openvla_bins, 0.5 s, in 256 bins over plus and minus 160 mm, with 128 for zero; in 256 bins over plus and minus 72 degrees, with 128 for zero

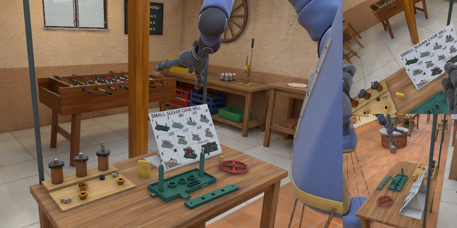R 33 -157 1259, -36 32 88, 91 32 26, 152, tips 0 -92 177, 15 90 178, -15 90 178. Base. Camera 685, 3 -96 -27

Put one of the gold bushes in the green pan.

128 128 129 128 128 128 255 128 128 128 128 128 128 128 128 128 122 129 133
